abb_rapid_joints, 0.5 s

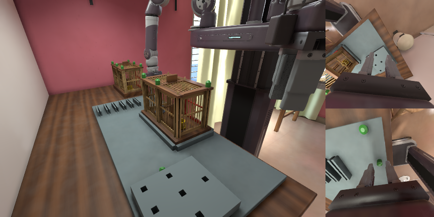R joints 44 28 85 62 30 14 -163, 257 -340 838, 0 16 -99, -100 0 0, 34. L joints 26 21 28 107 0 23 -72, 367 339 1045, 1 0 -100, 71 71 0, 34. Torso joints 853. Base. Camera 650 434 1137, -45 -79 -43, -86 51 -3
T_ROB_R: MoveAbsJ [43.8,27.5,84.6,61.8,29.7,14.1,-163.4], vmax, fine, tool0;
T_ROB_R: g_MoveTo 34.0;
T_ROB_L: MoveAbsJ [26.3,20.6,28.3,107.3,0.3,23.5,-71.5], vmax, fine, tool0;
T_ROB_L: g_MoveTo 34.5;
Set_torso [852.5];
Set_base [0.0,0.0,0.0];

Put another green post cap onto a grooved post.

T_ROB_R: MoveAbsJ [43.1,32.5,86.0,56.4,32.0,13.3,-164.5], vmax, fine, tool0;
Set_base [0.0,0.1,0.0];
